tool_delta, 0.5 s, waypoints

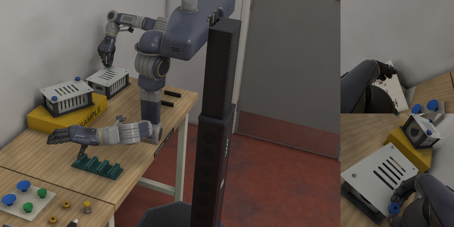R -279 1053 2130, 0 100 0, -34 0 -94, 20, tips 14 29 124, 24 64 124, 6 65 125, -10 43 56, -22 41 51. L -321 933 1233, -64 77 4, 77 64 -4, 96, tips 15 12 123, 21 -106 124, 4 -106 125, -13 -107 122, -28 -104 102. Base. Camera 2009, 2 54 84, 100 -4 0

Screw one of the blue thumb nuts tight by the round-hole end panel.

R500500501501500520482t501511497i499497499m500496499r500498504l501499503 L500500500500500500500 B500500500
